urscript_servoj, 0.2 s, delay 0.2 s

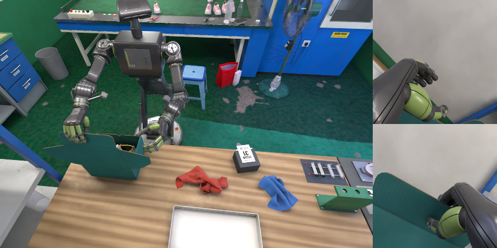R joints 72 9 -36 70 14 -60 36, 749 -74 386, 58 17 -79, 81 -1 59, 1, tips 16 35 123, 20 51 124, 4 51 123, -12 50 122, -28 61 109. L joints 50 12 -7 78 37 -39 73, 738 172 390, 58 -81 -1, -81 -58 -2, 54, tips 15 -12 125, 21 -81 125, 4 -81 125, -12 -82 122, -28 -84 109. Torso joints 461. Base. Camera 1172 391 1045, -63 -5 -77, -7 100 0
servoj([1.2562, 0.1566, -0.6256, 1.2207, 0.2426, -1.0389, 0.6316]) # right
rq_move(254) # right
set_thumb([0.016, 0.035, 0.123]) # right
set_index([0.020, 0.051, 0.124]) # right
set_middle([0.004, 0.051, 0.123]) # right
set_ring([-0.012, 0.050, 0.122]) # right
set_little([-0.028, 0.061, 0.109]) # right
servoj([0.8763, 0.2164, -0.1162, 1.3671, 0.6467, -0.6741, 1.2655]) # left
rq_move(112) # left
set_thumb([0.015, -0.012, 0.125]) # left
set_index([0.021, -0.081, 0.125]) # left
set_middle([0.004, -0.081, 0.125]) # left
set_ring([-0.012, -0.082, 0.122]) # left
set_little([-0.028, -0.084, 0.109]) # left
set_torso([0.461])
set_base([0.000, 0.000, 0.0000])

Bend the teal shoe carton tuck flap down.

servoj([1.2574, 0.1625, -0.6357, 1.2228, 0.2430, -1.0305, 0.6413]) # right
rq_move(255) # right
set_thumb([0.017, 0.051, 0.118]) # right
set_index([0.020, 0.042, 0.121]) # right
set_middle([0.004, 0.047, 0.122]) # right
set_ring([-0.012, 0.048, 0.122]) # right
set_little([-0.028, 0.058, 0.109]) # right
rq_move(110) # left
set_index([0.021, -0.082, 0.126]) # left
set_middle([0.004, -0.082, 0.125]) # left
set_base([0.000, 0.000, -0.0001])
